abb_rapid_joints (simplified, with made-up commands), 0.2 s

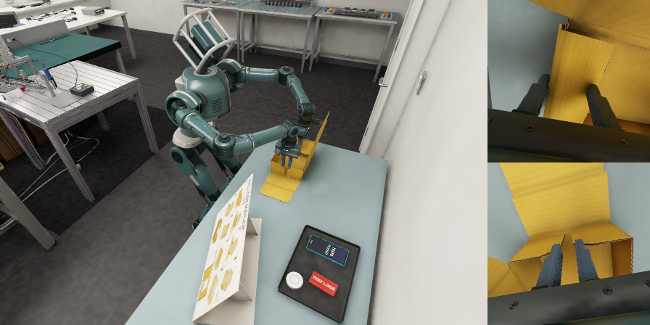R joints 85 26 -87 81 -95 89 -34, 526 -108 80, 1 1 -100, -100 1 -1, 19. L joints 92 24 -101 78 -86 81 -126, 534 110 63, 1 0 -100, 0 -100 0, 53. Torso joints 337. Base. Camera 781 -1046 926, -35 67 -66, 89 45 -1
T_ROB_R: MoveAbsJ [85.1,25.6,-87.1,81.0,-94.7,89.2,-34.3], v10, fine, tool0;
T_ROB_R: g_MoveTo 19.4;
T_ROB_L: MoveAbsJ [91.7,23.8,-100.5,77.6,-86.5,80.5,-126.3], v10, fine, tool0;
T_ROB_L: g_MoveTo 53.1;
Set_torso [336.6];
Set_base [0.0,0.0,0.0];

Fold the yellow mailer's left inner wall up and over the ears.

T_ROB_R: MoveAbsJ [84.4,25.4,-87.6,80.4,-95.0,88.7,-34.6], v30, fine, tool0;
T_ROB_R: g_MoveTo 21.0;
T_ROB_L: MoveAbsJ [91.2,24.1,-102.4,77.3,-86.2,78.3,-127.0], v80, fine, tool0;
T_ROB_L: g_MoveTo 42.6;
Set_torso [335.8];
Set_base [0.0,-0.1,0.0];
